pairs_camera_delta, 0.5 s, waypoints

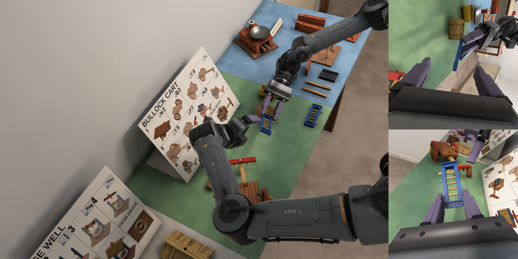R 274 -56 1438, -40 90 -16, -91 -42 -8, 40. L 184 2 1334, 60 -10 79, 49 -73 -47, 93. Base. Camera 1234, -12 -60 -79

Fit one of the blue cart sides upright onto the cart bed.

R: position x=-39 y=+24 z=-29 rotation rx=-3.2 ry=-9.8 rz=+1.8 grip=-40 | L: position x=+0 y=+0 z=+0 grip=-1 | base forward=+0 left=+0 turn_left=+0.0
